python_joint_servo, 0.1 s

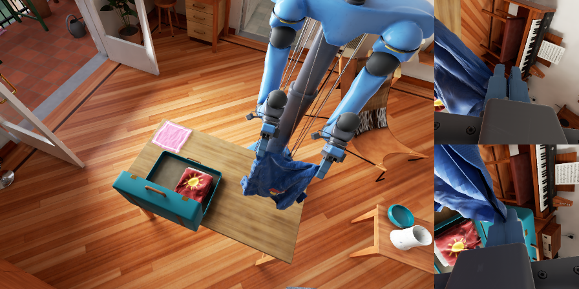R joints -13 23 131 -6 -106 -83, 585 -123 518, 74 7 -67, 67 0 74, 3. L joints -14 23 131 -6 -105 97, 585 117 519, 74 -7 -66, 66 0 75, 8. Torso joints 836. Base. Camera 1084 -144 1310, -50 -17 -85, -38 92 4
right.servo_j([-0.225, 0.393, 2.287, -0.102, -1.843, -1.444])
right.gripper.move(0.003)
left.servo_j([-0.237, 0.394, 2.286, -0.107, -1.837, 1.699])
left.gripper.move(0.008)
torso.move(0.836)
base.move(0.000, 0.000, 0.000)

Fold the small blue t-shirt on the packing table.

right.gripper.move(0.006)
left.servo_j([-0.237, 0.394, 2.287, -0.106, -1.838, 1.699])
left.gripper.move(0.006)
